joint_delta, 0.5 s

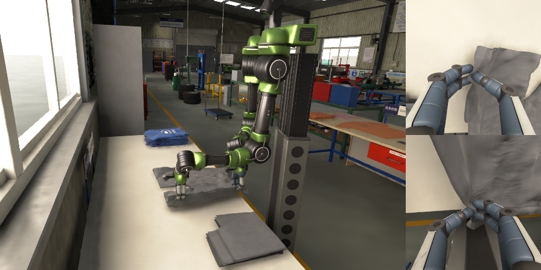R joints -68 -14 104 26 -64 131, 171 99 60, 3 -6 -100, 36 -93 7, 0, tips 0 -6 142, 12 7 145, -12 6 144. L joints 18 -1 94 44 -89 91, 476 260 85, 7 -5 -100, 33 -94 7, 0, tips 0 5 141, 12 -9 145, -12 -8 144. Torso joints 758. Base. Camera 366 1430 746, 0 -96 -28, -100 -1 3

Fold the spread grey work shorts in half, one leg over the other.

R540467591529448482500t500522486i500481490m500481490 L430492619456485612500t500481488i500518491m500518491 B500500500
